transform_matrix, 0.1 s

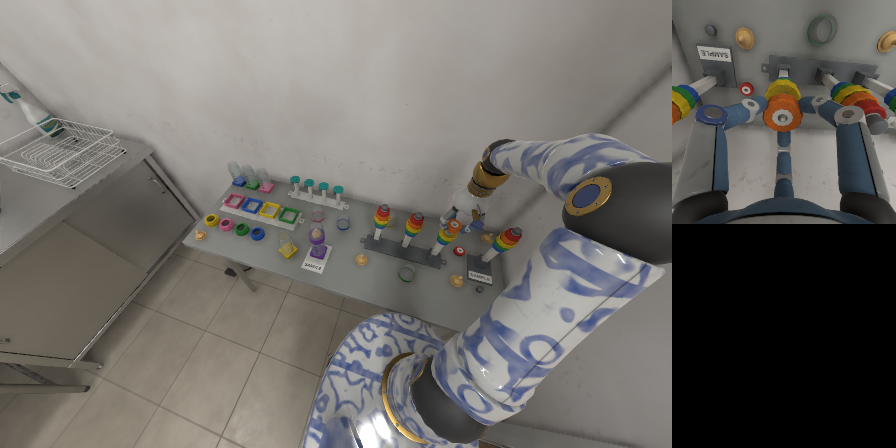R 519 -44 1030, -1 0 -100, 41 91 0, 41, tips 0 -30 146, 23 13 146, -25 14 146. Base. Camera 10 174 1592, 56 19 -80, 32 -95 0
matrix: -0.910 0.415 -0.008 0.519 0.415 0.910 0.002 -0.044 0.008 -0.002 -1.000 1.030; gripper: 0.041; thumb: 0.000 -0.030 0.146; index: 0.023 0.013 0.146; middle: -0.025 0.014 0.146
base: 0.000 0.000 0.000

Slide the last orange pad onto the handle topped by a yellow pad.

matrix: -0.910 0.415 -0.006 0.519 0.415 0.910 0.002 -0.044 0.006 -0.001 -1.000 1.011; gripper: 0.026; thumb: 0.000 -0.023 0.144; index: 0.014 0.008 0.143; middle: -0.016 0.010 0.143
